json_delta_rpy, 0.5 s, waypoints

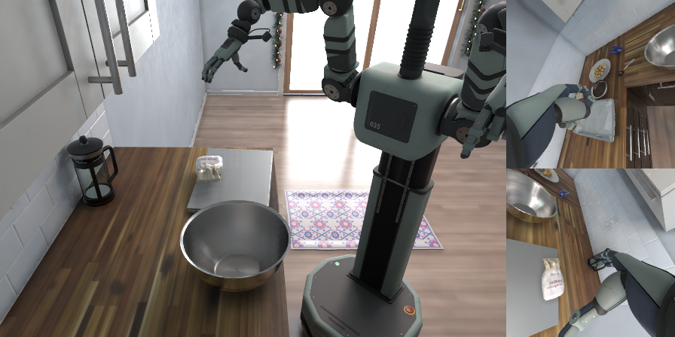R 394 -411 338, 0 0 -100, 100 -7 0, 81, tips 13 -31 89, 18 110 90, 3 111 91, -11 111 88. L 509 324 452, 0 0 -100, -100 0 0, 0, tips 28 -66 79, 24 -93 102, 4 -34 54, -8 -31 50. Camera 1113 426 734, -59 -59 -55, -71 70 0

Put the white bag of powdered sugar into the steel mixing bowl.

{"right": {"position": {"x": 78.1, "y": -18.2, "z": -188.4}, "rotation": {"roll": -0.1, "pitch": 0.0, "yaw": -35.6}, "thumb": {"thumb_x": 0.3, "thumb_y": -0.6, "thumb_z": 0.6}, "index": {"index_x": -0.1, "index_y": 0.0, "index_z": -0.1}, "middle": {"middle_x": 0.1, "middle_y": 0.0, "middle_z": 0.8}, "ring": {"ring_x": 0.1, "ring_y": -0.5, "ring_z": -0.2}}, "left": {"position": {"x": 0.7, "y": 0.6, "z": 0.1}, "thumb": {"thumb_x": 0.1, "thumb_y": -0.5, "thumb_z": -0.3}, "index": {"index_x": 0.1, "index_y": 0.1, "index_z": 0.0}, "middle": {"middle_x": 0.0, "middle_y": 0.0, "middle_z": -0.2}, "ring": {"ring_x": 0.0, "ring_y": 0.0, "ring_z": -0.1}}}
